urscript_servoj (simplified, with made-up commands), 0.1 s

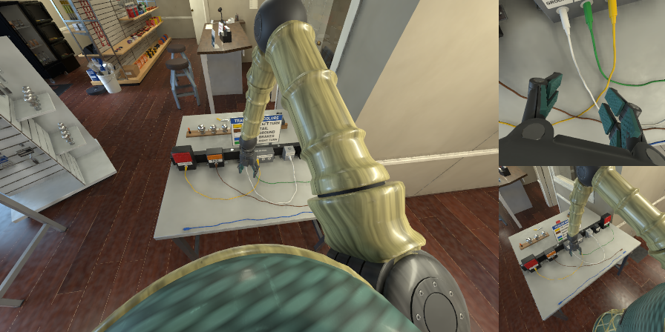R joints 120 9 -1 103 -13 -16 51, 709 -306 92, 1 -1 -100, -73 -68 0, 76. Torso joints 846. Base. Camera 122 -34 843, 61 -29 -74, -43 -90 0
servoj([2.1010, 0.1578, -0.0251, 1.8023, -0.2238, -0.2866, 0.8818])
rq_move(83)
set_torso([0.846])
set_base([0.000, 0.000, 0.0000])

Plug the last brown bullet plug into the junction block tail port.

servoj([2.1350, 0.2128, -0.0871, 1.8874, -0.1826, -0.2339, 0.9161])
set_base([0.000, 0.000, -0.0004])
